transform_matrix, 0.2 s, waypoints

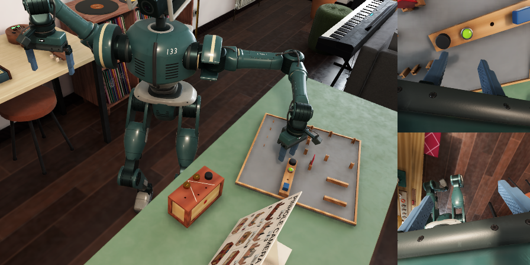R 393 -276 395, 0 0 -100, 0 -100 0, 110. L 327 548 86, 0 0 -100, 68 -74 0, 52. Base. Camera 1289 248 976, -76 -4 -65, -11 99 7
right matrix: 1.000 0.000 0.000 0.393 0.000 -1.000 0.001 -0.276 0.000 -0.001 -1.000 0.395; gripper: 0.110
left matrix: 0.735 0.678 -0.003 0.327 0.678 -0.735 -0.003 0.548 -0.004 0.000 -1.000 0.086; gripper: 0.052
base: 0.000 0.000 0.000

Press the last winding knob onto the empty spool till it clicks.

right matrix: 1.000 0.000 0.000 0.393 0.000 -1.000 0.000 -0.276 0.000 0.000 -1.000 0.395
left matrix: 0.723 0.690 -0.002 0.311 0.690 -0.723 -0.002 0.575 -0.003 0.000 -1.000 0.075
